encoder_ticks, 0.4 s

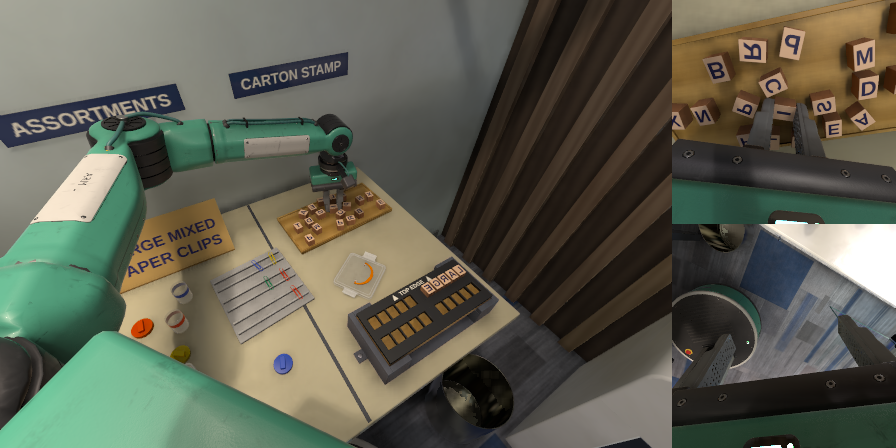R joints 31 123 -22 117 121 -88 12, 346 -531 307, 0 0 -100, 0 -100 0, 110. L joints 86 39 -97 82 88 -80 -103, 675 254 30, 0 1 -100, -56 83 0, 21. Torso joints 467. Base. Head 22 45. Camera 129 29 560, 65 26 -71, 37 -93 0
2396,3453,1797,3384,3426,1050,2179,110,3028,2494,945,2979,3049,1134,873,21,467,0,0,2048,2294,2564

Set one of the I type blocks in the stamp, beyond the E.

2397,3452,1794,3386,3424,1053,2180,110,3030,2495,950,2980,3049,1128,874,0,469,0,0,2048,2292,2564
